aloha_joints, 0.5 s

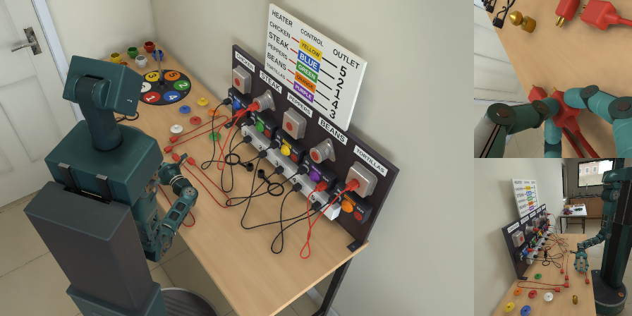R joints 2 -6 91 103 -59 79, 465 185 47, 48 70 -53, -30 -43 -85, 14, tips 0 -3 150, 19 11 152, -18 11 152. Torso joints 675. Base. Camera -464 -472 1308, 64 22 -73, 34 -94 1
[0.033, -0.112, 1.594, 1.793, -1.029, 1.381, 0.09, 0.000, -0.003, 0.150, 0.019, 0.011, 0.152, -0.018, 0.011, 0.152, 0.675, 0.000, 0.000, 0.000]

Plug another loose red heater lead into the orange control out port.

[0.256, -0.164, 1.688, 1.809, -1.200, 1.488, 0.00, 0.000, 0.012, 0.141, -0.007, -0.004, 0.136, 0.007, -0.004, 0.136, 0.675, 0.000, 0.000, 0.000]
